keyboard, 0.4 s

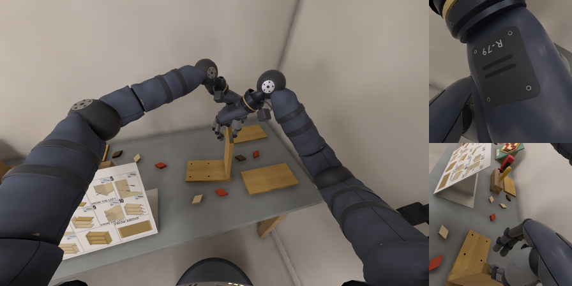R 43 385 391, 0 100 1, -99 0 14, 20, tips 15 29 124, 23 64 125, 6 64 126, -10 40 66, -21 39 60. L 79 386 476, 0 100 1, -98 0 -20, 21, tips 15 -29 124, 24 -65 125, 6 -65 125, -10 -40 66, -21 -39 60. Base. Head 0 47. Camera 673, 0 73 68, 100 0 0

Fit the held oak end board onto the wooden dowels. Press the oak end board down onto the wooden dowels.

R> f11 w1 L> a1 f10 w1 x1 thumb -1 0 0
